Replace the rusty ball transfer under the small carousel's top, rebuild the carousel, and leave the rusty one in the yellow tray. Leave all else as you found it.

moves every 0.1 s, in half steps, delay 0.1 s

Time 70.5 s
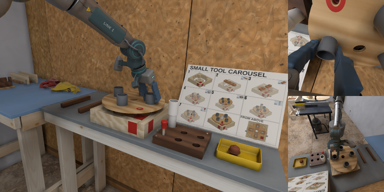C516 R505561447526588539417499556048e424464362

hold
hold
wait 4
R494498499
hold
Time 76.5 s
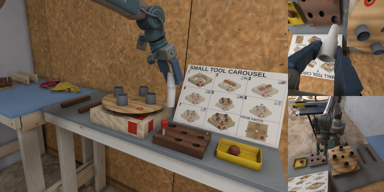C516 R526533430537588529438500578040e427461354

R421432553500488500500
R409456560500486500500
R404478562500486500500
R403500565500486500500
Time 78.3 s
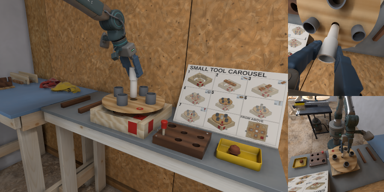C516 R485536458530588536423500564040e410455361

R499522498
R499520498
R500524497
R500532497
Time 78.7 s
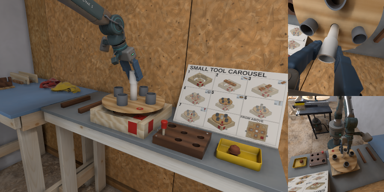C516 R486540458530588536423500564040e410456362

R500532497
R499528498
R499524498
R497524497
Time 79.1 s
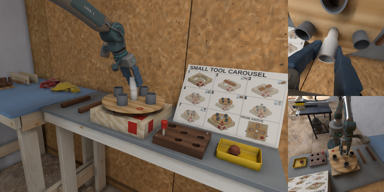C516 R486548458530588536423500564040e412458364

R499530498
R499540498
R499544498
R497536497
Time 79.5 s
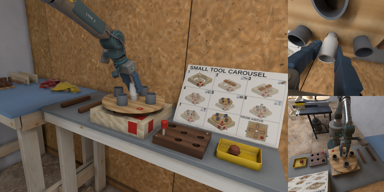C516 R486555458530588536423500564040e413459365

R497522497
R497512497
R499504498
hold
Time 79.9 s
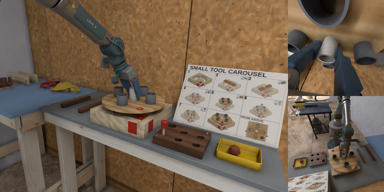C516 R486560458530588536423500564040e414461367

hold
R499498498500498500513
hold
R499498498500500500500
hold
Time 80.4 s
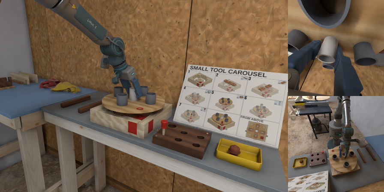C516 R486560458530588537423500563051e414461367

hold
R499496498
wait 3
R497480500
R496460501
R496436501
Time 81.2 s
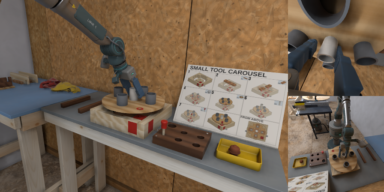C516 R486559458530588536423500564053e414461367

R497428497
R506436482501504502500
R516456463501510502487
R530474436503516503500
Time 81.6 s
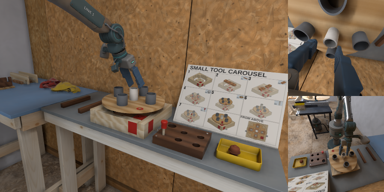C516 R486546456530588536424499565053e411456361

R539488413503522503500
R546500396504526505500
R549508394504528505500
R551516395504528505500
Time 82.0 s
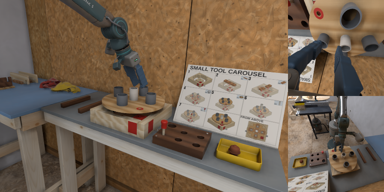C516 R495544439533588534435495576040e412451352

R550520398503528503500
R550528398503530503500
R553532401503530503500
R552540410503526503500
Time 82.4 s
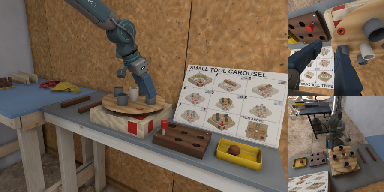C516 R505549418537588529452491587040e415450345

R550546422501524504500
R542544447500518503500
R530538470500512500500
R515524490500508500500
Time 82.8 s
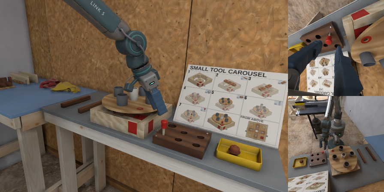C516 R515559404538589525466489593040e421453344

R505512496
R500502500
hold
hold
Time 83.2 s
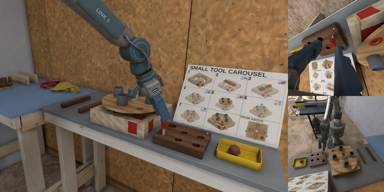C516 R517562403539589524469489594040e423454345

hold
hold
R503508503
R509522508500500497500
R515534511
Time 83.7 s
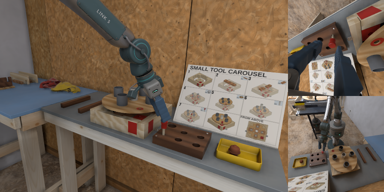C516 R517563404539589524469489594040e423454345

R515534511
R514530507
R511522504
R506512501
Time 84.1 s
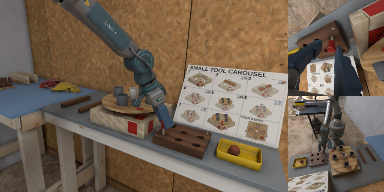C516 R521570406540589523469489594040e428459348

R502506499
hold
hold
hold
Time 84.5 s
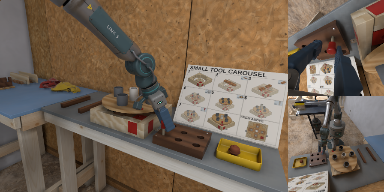C516 R522572406540589524469489594040e429460349

R497496500500500500460
hold
hold
hold
hold
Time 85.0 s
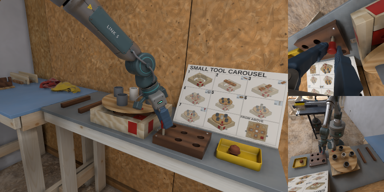C516 R522572406540589524469489594023e429460349

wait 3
R497480500
R497458500
R496436501500498500500
R490428506500496500500
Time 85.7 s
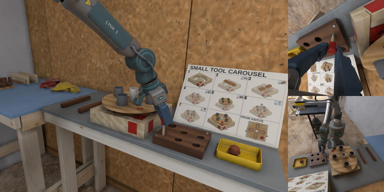C516 R522567406540589524468489594023e428459348

R473424520500494500500
R454422536500490500500
R434428549500486500500
R426436554500484500500
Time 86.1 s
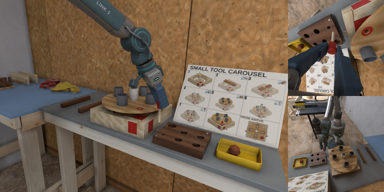C516 R514550412538589526462489592023e418452346

R422448557500484500500
R427458556501486502500
R441476544500490503500
R456490532501492502500
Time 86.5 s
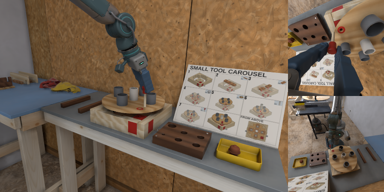C516 R501542422536589530454489588023e412449346

R476500518
R488504507
hold
hold
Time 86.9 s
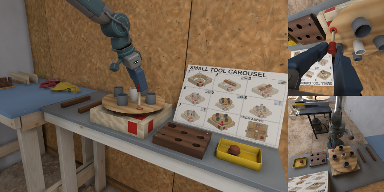C516 R496543426534589531452489587023e409448347

hold
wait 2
R500508500
R502518499503500500500
R502522499
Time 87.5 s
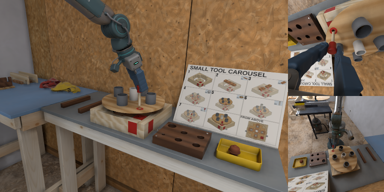C516 R497544426534589531452488587023e410448347

R500520497
R497524500
R497530500
R497530500
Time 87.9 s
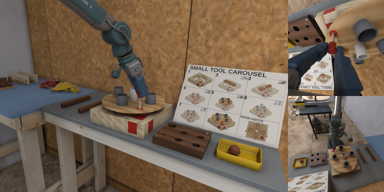C516 R497551426534588532452487587023e412450349

R499528498
R499524498
R497522497
R496524498
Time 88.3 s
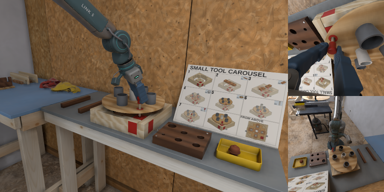C516 R497556426534588532452487587023e413451350

R497526500
R497520500
R499510498
hold
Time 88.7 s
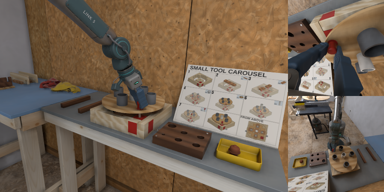C516 R497561426534588532452488587023e415453351

hold
R497498500
hold
R497498500500500500513
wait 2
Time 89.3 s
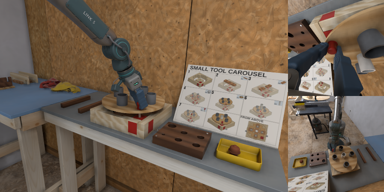C516 R497561426534588532452487587025e415453352

hold
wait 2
R498480501
R496460501500498500500
R489434496497494500500
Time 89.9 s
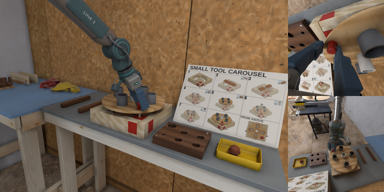C516 R497559426534588532452487587036e414452351

R483420486494490499540
R467412467489486499540
R451416450486480502540
R440420443484478503540
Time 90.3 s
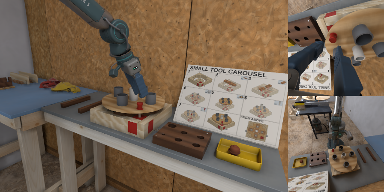C516 R494546423533590530446491584037e408447346

R443430444484480503535
R456444456486484502500
R466458469490488501500
R480472483
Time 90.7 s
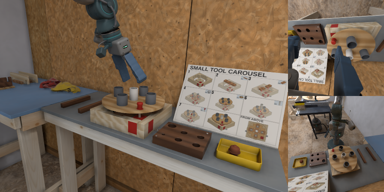C516 R483531413528592526435499576090e398441336

R489484491497498503500
R496492495
hold
hold
